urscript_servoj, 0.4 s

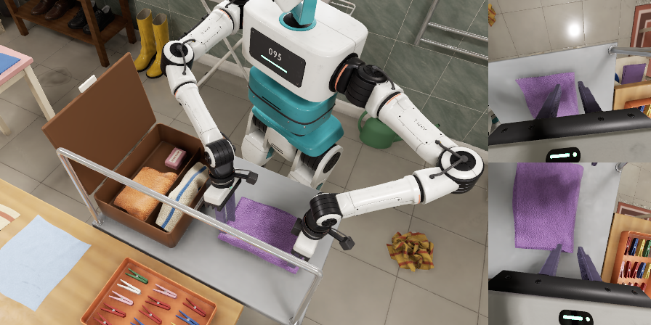R joints 90 -9 -107 68 -86 60 -34, 472 159 80, 11 23 -97, 93 33 18, 41. L joints 98 78 -115 114 -94 68 -34, 400 364 77, 8 -8 -99, 94 34 5, 44. Torso joints 389. Base. Camera 829 547 1066, -44 -42 -79, -72 69 4
servoj([1.5780, -0.1495, -1.8702, 1.1903, -1.5042, 1.0447, -0.5856]) # right
rq_move(174) # right
servoj([1.7180, 1.3547, -2.0022, 1.9860, -1.6437, 1.1788, -0.5992]) # left
rq_move(168) # left
set_torso([0.389])
set_base([0.000, 0.000, 0.0000])

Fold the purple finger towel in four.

servoj([1.6512, -0.1408, -1.8258, 1.2326, -1.4502, 1.1358, -0.5694]) # right
servoj([1.7216, 1.3743, -1.9930, 2.0100, -1.6325, 1.1967, -0.7122]) # left
set_base([0.000, 0.000, 0.0004])
